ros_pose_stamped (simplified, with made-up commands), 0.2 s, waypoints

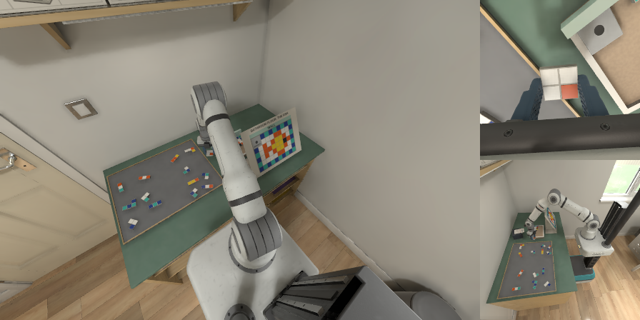R 654 -134 64, 0 1 -100, -52 -85 -1, 43. Base. Head -36 51. Camera -14 106 827, 51 -37 -78, -58 -81 0
pose: {position: {x: 0.6538, y: -0.1345, z: 0.0642}, orientation: {x: -0.962, y: 0.273, z: 0.001, w: 0.003}}
gripper: {position: 0.0426}
base: {forward: 0.0000, left: 0.0000, turn_left: 0.000}
head: {pan: -0.621, tilt: 0.890}

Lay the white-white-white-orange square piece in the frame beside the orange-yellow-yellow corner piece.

pose: {position: {x: 0.6490, y: -0.2024, z: 0.0646}, orientation: {x: -0.993, y: 0.117, z: 0.003, w: -0.001}}
gripper: {position: 0.0396}
base: {forward: -0.0001, left: 0.0000, turn_left: 0.000}
